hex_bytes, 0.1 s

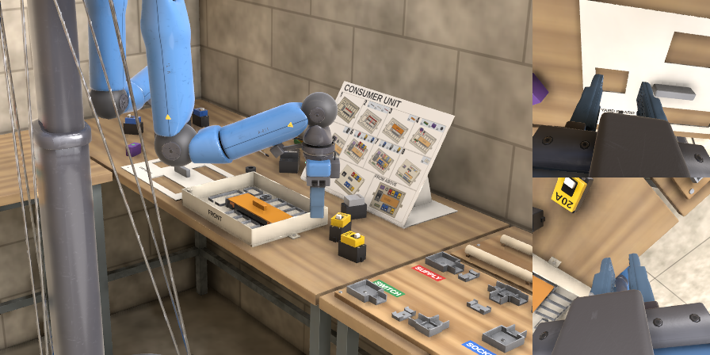R 111 708 1692, 0 100 1, -2 1 -100, 20. L -270 768 2382, 0 100 0, 54 -1 -84, 44. Base. Camera 850, 0 35 94, 100 0 0

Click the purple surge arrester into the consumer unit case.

800800800800800800C9078F6A87FD8028016EB888800800800
